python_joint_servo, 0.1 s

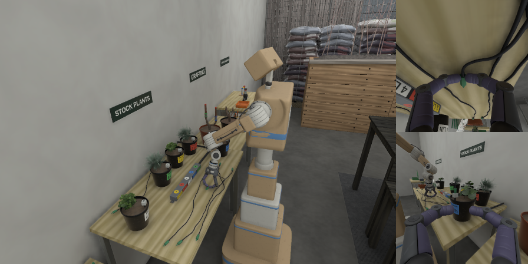R joints -11 58 -29 47 -46 94 82, 231 -430 188, 61 79 6, 79 -61 1, 26, tips 0 -22 130, 0 21 131. L joints 57 6 -109 67 -73 -38 147, 328 221 5, 12 35 -93, -98 20 -5, 6, tips 0 13 130, 0 -10 131. Torso joints 656. Base. Camera -145 1342 983, 38 -82 -42, -91 -40 -5
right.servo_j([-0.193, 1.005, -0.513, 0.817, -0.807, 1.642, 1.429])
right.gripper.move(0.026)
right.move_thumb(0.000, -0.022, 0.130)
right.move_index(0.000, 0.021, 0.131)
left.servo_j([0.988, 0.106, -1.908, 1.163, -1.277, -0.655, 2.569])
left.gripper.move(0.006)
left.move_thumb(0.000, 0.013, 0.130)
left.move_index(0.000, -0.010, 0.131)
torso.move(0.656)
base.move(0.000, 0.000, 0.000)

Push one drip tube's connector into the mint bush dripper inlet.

right.servo_j([-0.194, 1.005, -0.510, 0.820, -0.811, 1.639, 1.427])
left.servo_j([0.998, 0.176, -1.914, 1.204, -1.243, -0.658, 2.530])
left.gripper.move(0.000)
left.move_thumb(0.000, 0.003, 0.125)
left.move_index(0.000, 0.005, 0.122)
